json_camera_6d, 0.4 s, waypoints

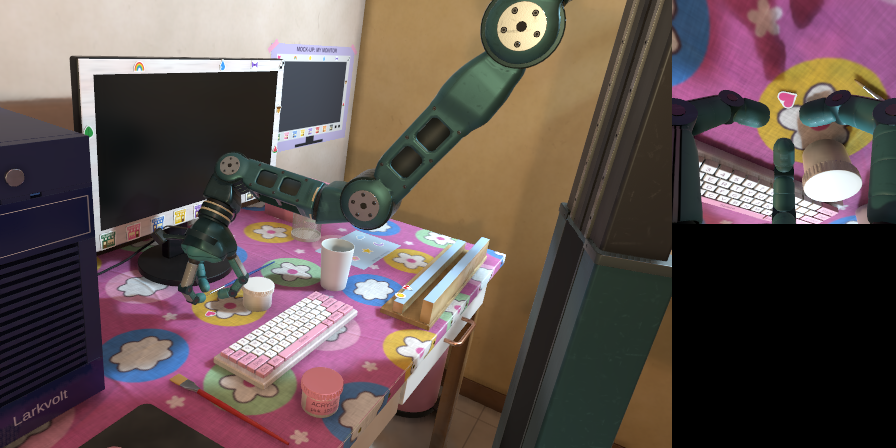R -242 140 974, -10 93 36, 47 -28 84, 29, tips 0 -22 136, 20 11 137, -21 12 136. Base. Camera 548, 11 -93 -36
{"arm": {"position": [-0.242, 0.140, 0.974], "rotation": [-0.877, -0.253, 0.408, 0.470, -0.275, 0.839], "gripper": 0.029, "thumb": [0.000, -0.022, 0.136], "index": [0.020, 0.011, 0.137], "middle": [-0.021, 0.012, 0.136]}, "base": [0.000, 0.000, 0.000]}

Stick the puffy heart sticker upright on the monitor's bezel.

{"arm": {"position": [-0.241, 0.156, 0.984], "rotation": [-0.879, -0.263, 0.396, 0.463, -0.278, 0.842], "gripper": 0.019, "thumb": [0.000, -0.019, 0.134], "index": [0.012, 0.007, 0.134], "middle": [-0.014, 0.008, 0.134]}, "base": [0.000, 0.000, 0.000]}
